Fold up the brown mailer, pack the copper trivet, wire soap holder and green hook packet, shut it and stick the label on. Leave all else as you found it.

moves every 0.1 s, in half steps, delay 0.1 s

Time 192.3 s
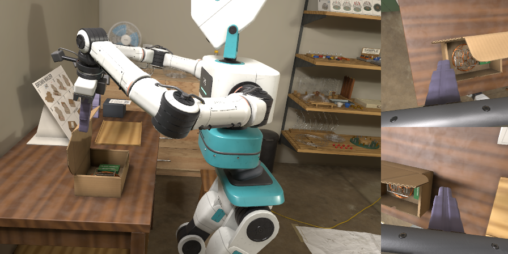C519 R417608564502594466494534594000e469555638 L432588474486596524493475597000e499552420

R495502474 L462584476512504485500
R500502474 L461584502506500496500
R501500486 L476554507
L491518505
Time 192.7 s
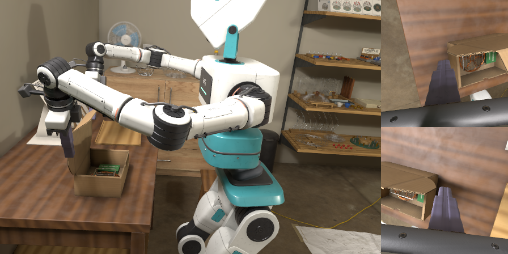C519 R415608559503594466492534594000e467555634 L424606468498594535492465593000e495561423

hold
R500500500
R499500497 L497500501
R500500489500502500500 L491500507500504500500
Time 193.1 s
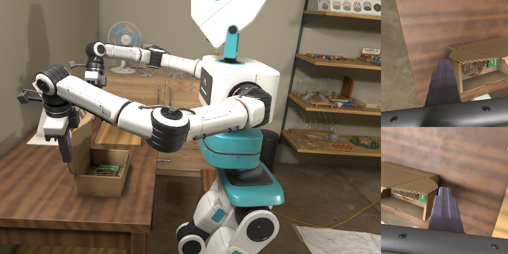C519 R415608558503594466492534594000e467555633 L423608468498594534492466594000e495562423

R503500482500506500500 L484500513500506500500
R505500483 L488500515
R509500488 L497500514
R516500491 L508498512
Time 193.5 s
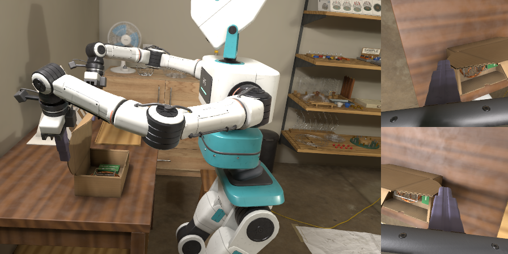C519 R416608556502594466495534594000e466555632 L421608471499594534494466594000e492561427

R523500492 L521498513
R531500487 L530500516502502501500
R540500481e509494514 L537500521
R545502473 L543500532
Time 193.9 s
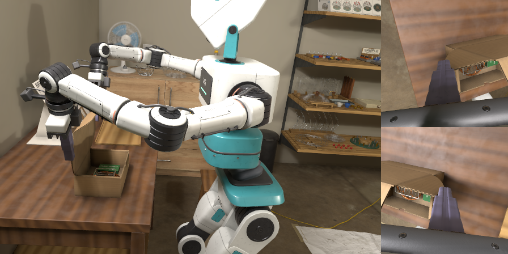C519 R420608555502594467495533594000e467555634 L425608472498594533494467594000e494562424

R548502465 L546502542e518500481
R543506457 L542504551
R535508460 L535506546
R513506501 L514506501501500498500
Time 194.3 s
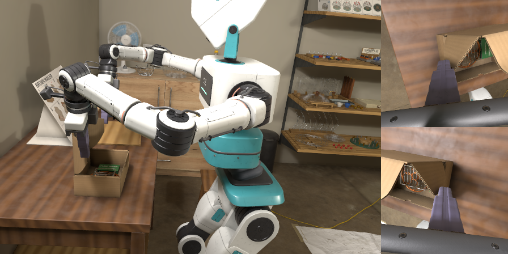C519 R430608548501594466495534594000e468553635 L434608480498594533495467594000e498562420

R488504547500500500500 L493504452
R466500558503500499500 L472500440500500500500
R453498542 L458498453498500499500
R445500513504500500500 L447500481494500500500
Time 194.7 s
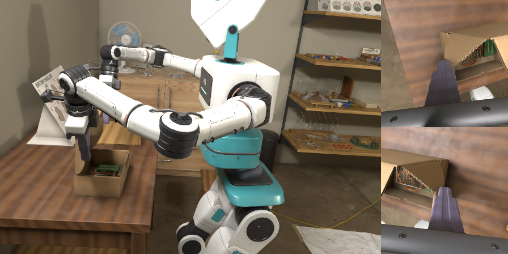C519 R429608554502594467495533594000e469554638 L433609474498594533495467594000e500562419

R448504484508500501500 L447504513491500501500
R470504456510500502500 L467504541491500501500
R498504441510500502500e473484442 L490504556491500501500
R515502446e485486462 L508502555493500502500
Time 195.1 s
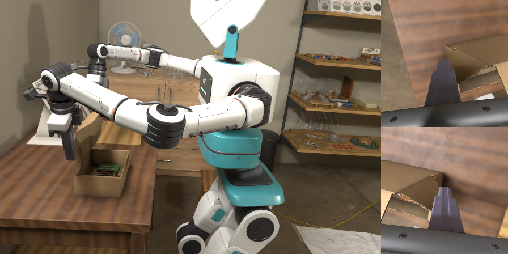C519 R419609552502596472495529596000e464554629 L423609475499596529495471596000e492561427

R523502458e493494480 L518502546
R528506468 L526506536
R533510472 L531510531
R542516482 L539518520
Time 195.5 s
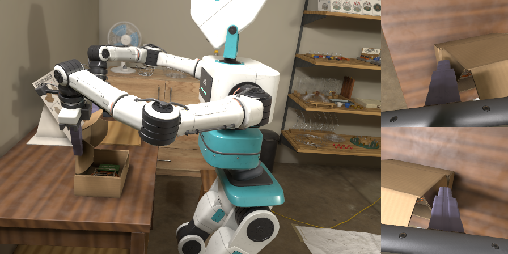C519 R423610542501597475495525597000e462552623 L427610485498597525495475597000e490561429

R545524494 L546524510
R546534497 L548534510
R545540496 L543540511
R538546496 L537546510
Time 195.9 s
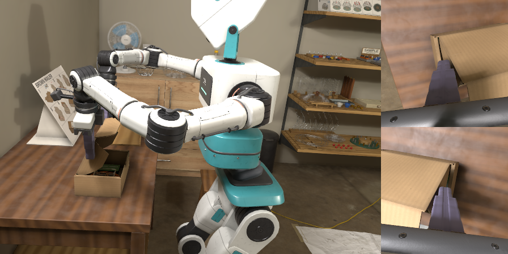C519 R432614541500597475495525597000e463554626 L435614487497597525494475597000e494564424

R530546495 L529548507
R517530494 L517532507
R506512500 L506514502
R500500522e510496519 L501502481
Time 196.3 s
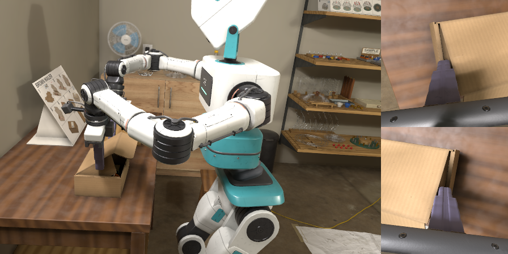C519 R438622541501597475495525597000e464557628 L441622488498597525495475597000e498567421

R497492540498498499510e517492533 L497498460
R499468534501486503507 L481498462504500500500
R502446516506472507510 L461502480511500500500
R504436506508466507500 L451504489513500501500
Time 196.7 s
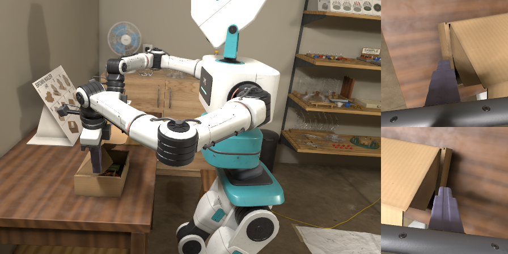C519 R438619547501597474490526596000e467556633 L440622482498596527495473596000e500567419

R505436504509466506514 L450502491511500500500
R504436506508468507500 L452502492511498500500
R504436506508468507515 L455506495512500503500
R504438501508466507500 L460508499514500503500
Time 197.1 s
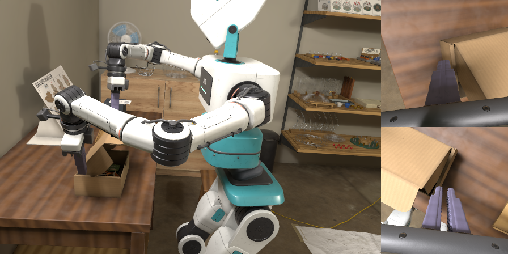C519 R439605548501598480464519592014e466549631 L429623479499593536494464593000e497569422

R501442496508466507505e496464477 L465510506514500501500
R501456487508468507500 L471512512516500502500
R499470476508468507506 L479512515516498502500
R496482466508466507500 L483514517517498500500
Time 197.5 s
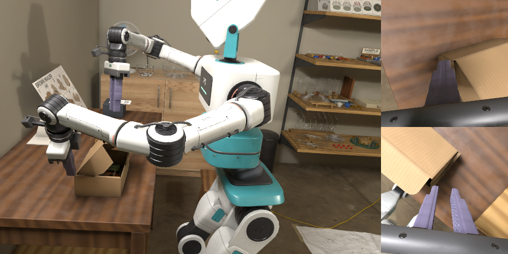C519 R439593548499599486441511580024e465542626 L421625480498588547496453588000e494572426

R494486461508466507506 L484514517517500500500
R495488457505468509500 L486516518516500502500
R495490457505468509505 L487514523516498502500
R495490457508468507500 L487514527514500501500
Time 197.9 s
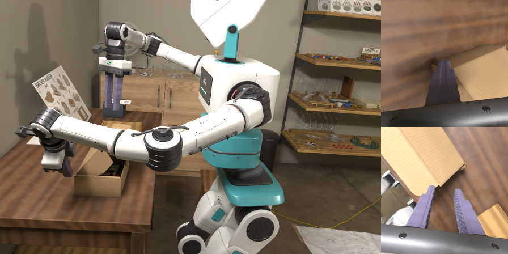C519 R439589539497600491422503563036e462539615 L418628484497582558495442581000e493576429

R494490457508466507506 L489514532510500502500
R494490457505466509500 L493512540
R495490457505468509505e501484455 L497510546502500501500
R495494457507468509500 L500510549
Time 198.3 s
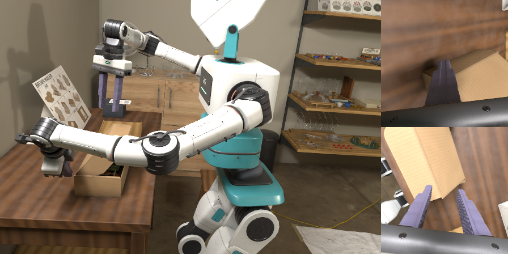C519 R437587530493600495409495541047e460537604 L415631491496577564496436577000e491580432

R498496456507468509505 L498510549
R501500455505466509500 L498510549
R501502455505466509505 L500510549
R501506453508468507500 L500510549
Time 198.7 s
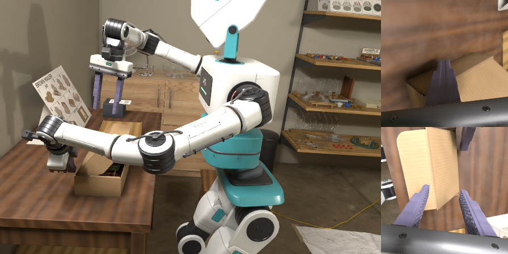C519 R437586520487599498402488516057e461535593 L415633502497577564496436576000e489581436

R502506456506470507500 L499510545e489498517
R500504472502482505500 L500506528
R498502493501494503500
R500500500
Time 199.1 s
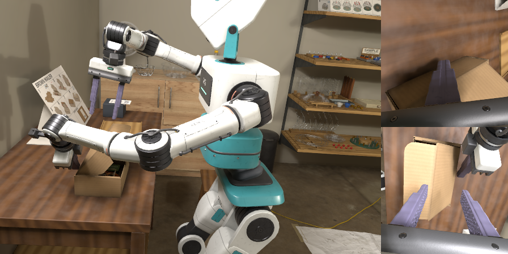C519 R438587511483599499402483495062e462535584 L415635511496577564496436577000e487582440

L500500500
R502504501
R514524501 L504500500
R527546502 L508500501
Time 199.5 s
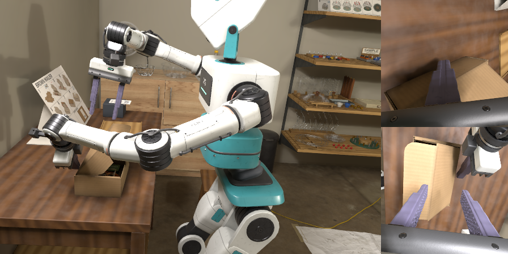C519 R438587511483598499402483494062e462535584 L415635512496577564496436576000e487582440

R532556500500502500500e493518512 L511500500
R530554499 L511500500500502500500
R519542501
R506528500498500499492
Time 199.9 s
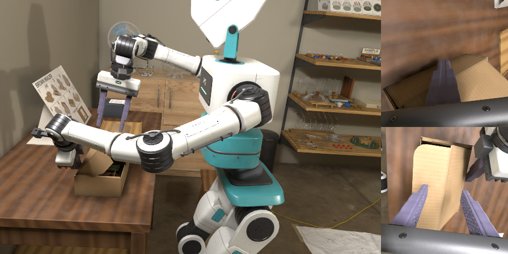C519 R444598511482598500402482495062e460539586 L417635512497577564496436577000e488582438

R504524501
R506526500500500500488
R504530500
R500532500
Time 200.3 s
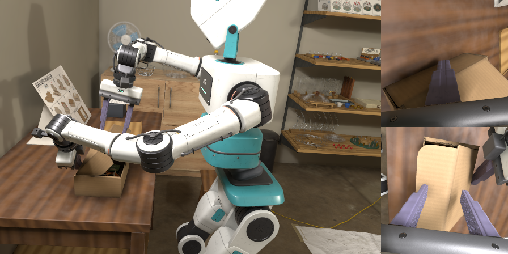C519 R445604512482598499402482495061e459542587 L417635512497577564497436576000e488582438

R496532500
R494530500500500500494
R494528500
R491528501501500503485
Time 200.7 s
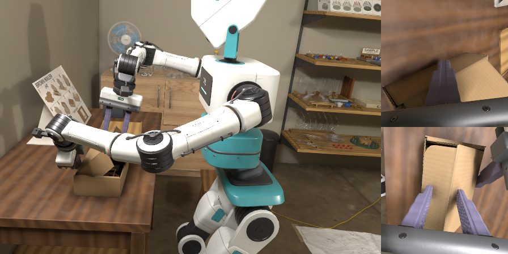C519 R445610512483598499402483495045e459545587 L417635512497577564497436576000e488582438

R494526500500500511500
R500524500500500517500e501494503
hold
R496510500
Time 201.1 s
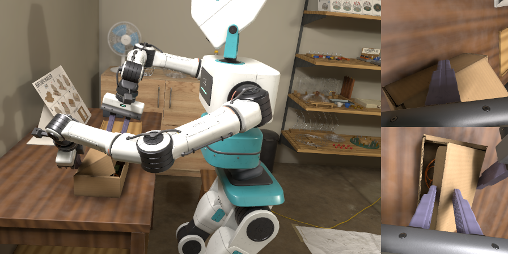C519 R445615512476597499403476495031e458546587 L417635512496577564497436576000e488582438

R500518500
R504528501500500500510
R506532500500500496500
R504534501501500492500
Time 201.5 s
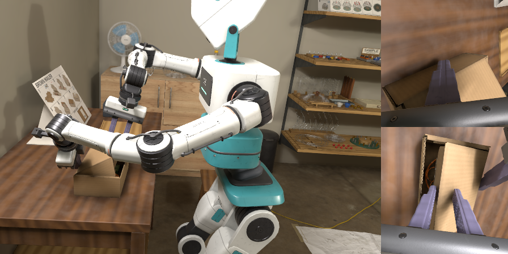C519 R446618512475597499403475495032e458547587 L417635512496577564497436577000e488582438

R499526502501500492500
L502502501
hold
hold
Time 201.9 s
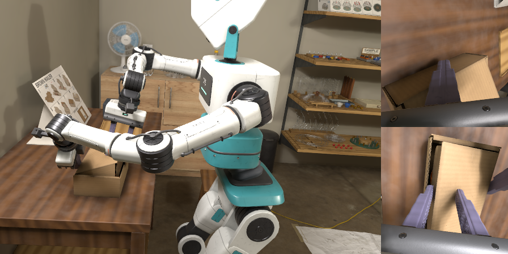C519 R448622512479598499402479495042e458550587 L417635512496577564497436576000e488582438

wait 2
R497504501500502500509
R500506500500502500520
R502508501
R504510501
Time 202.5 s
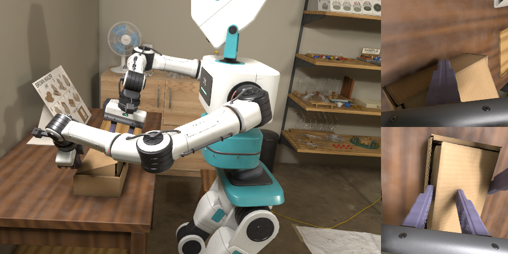C519 R448623512479598499402479496053e458550587 L417635512497577564497436576000e488582438

R508514501
R511520500
R508528501
R506528500
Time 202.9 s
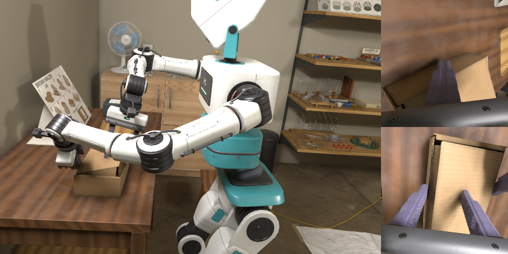C519 R449626512479598499402479496063e458551587 L417635512497577564497436576000e488582438

R504524500
R503522499
R502518501
R502514501
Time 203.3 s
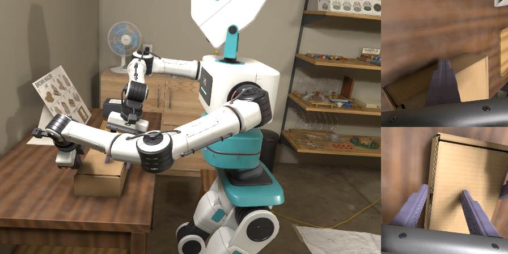C519 R450631512479598499402479496062e458554587 L417635512497577564497436576000e488582438

hold
hold
hold
R500468500 L492486467
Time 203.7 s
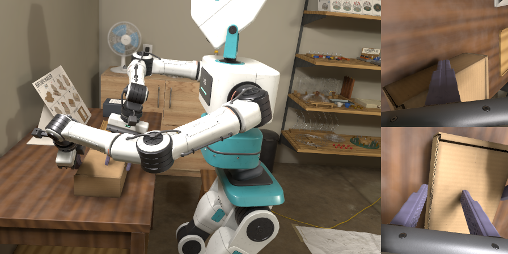C519 R450632512479598499402479496063e457555587 L417635512497577564497436576000e488582438

R500438504499502497495 L485470434
R497446533491512496500e499470556 L488460422498500499500
R495472567483524495492 L497460426494500500500
R490484584479530494500 L506458431489500500500
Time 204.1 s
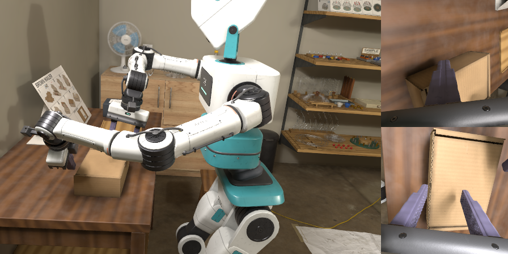C519 R450622517480598495402480503062e457550592 L415628498497577563497436577000e489579435

R492486585480530492489 L514452432486500499500
R493486583480528492500 L519452430486500499500
R493486583480528492496 L522456433484500498500
R493488583481530493500 L536470448479500498500
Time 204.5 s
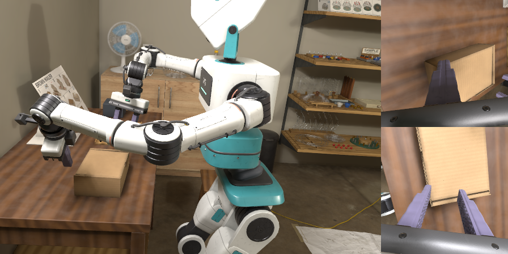C519 R447619536483597483405488528046e461552619 L418618483497583555496445583000e492571428

R492488581480530492496e556508602 L550486462475502499500
R492486581480528492500 L556492466473500498500
R491486582480528492496 L554492472475500499500
R493486583481530493500 L533496483486502499500
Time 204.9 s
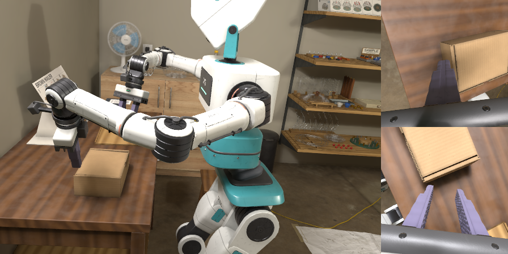C519 R446616554484594471413500549038e473555643 L429614474498592538495462592000e498566421

R493486583481530493496 L511500494
R492488581480528492500
R494488581480528492496 L499500502500500500500
R495486582479530494500 L499500502
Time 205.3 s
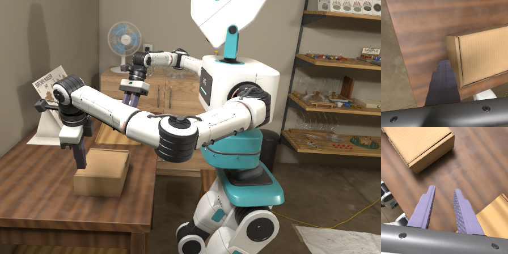C519 R444613572481590460427514567030e493558661 L432614473498594534496466594000e500565418

R496486580479530494496
R496486580481530493500
R494486579481528493496
R496488580480528492500
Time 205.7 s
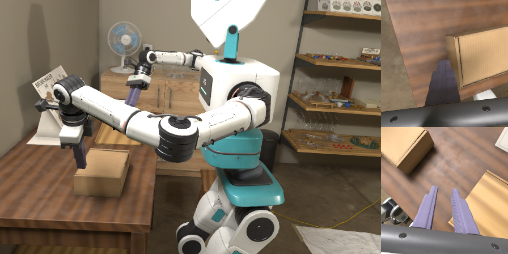C519 R443609590475584451445529578022e514559671 L432614473498594534496466594000e500565419

R497488583479530494500
R498490587479530494500e572502507
R497496589480530492500e563504504
R497500595480528492500e556504501
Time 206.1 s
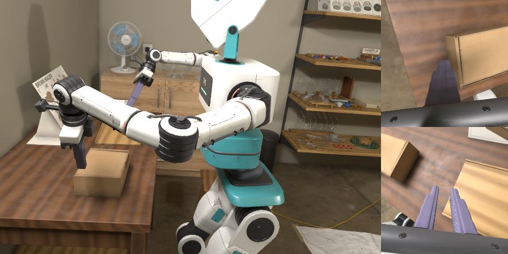C519 R442607609468577444465545582022e532559673 L432614473498594534496466594000e500565419

R499504601479528494503e550502498
R499506601481530494500e542504497
R499506601481530493504e533504494
R498506603480528492500e519506495
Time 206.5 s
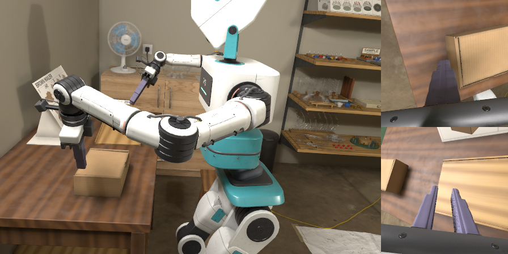C519 R441608631459569441486559579026e543560673 L432614473498594534496466594000e500565419

R498506603480528492500e512504498
R496506602481530493500e507504498
R497506600481530494504
R499506601479530494500
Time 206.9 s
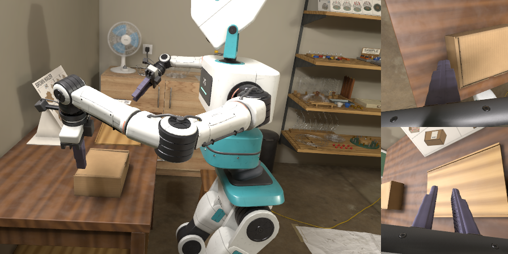C519 R441609654449562440506572569030e546561673 L432614473498594534496466594000e500565419

R498506603480530492500
R496506602480530492500
R496506602481530493504
R496506602481530494500
